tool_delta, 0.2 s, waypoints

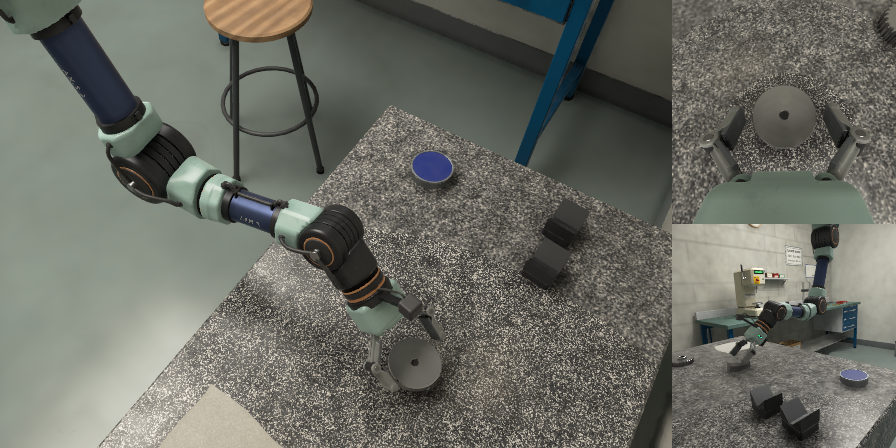R 122 856 339, 54 66 -52, -69 0 -73, 96. Base. Camera 897, 0 82 57, 100 0 0

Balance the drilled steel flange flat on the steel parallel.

R502500491500500500500 B500500500
